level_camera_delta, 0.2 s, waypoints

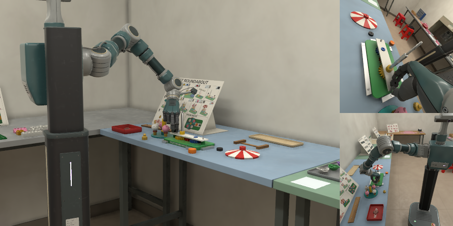R 26 367 1923, 1 100 1, -8 1 -100, 19, tips 15 31 124, 24 64 125, 6 65 125, -10 40 61, -21 39 55. Base. Camera 424, 0 15 99, 100 0 0

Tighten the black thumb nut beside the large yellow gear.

R501500499501556501485t502515495i498490497m500492497r500500497l500500498 B500500500
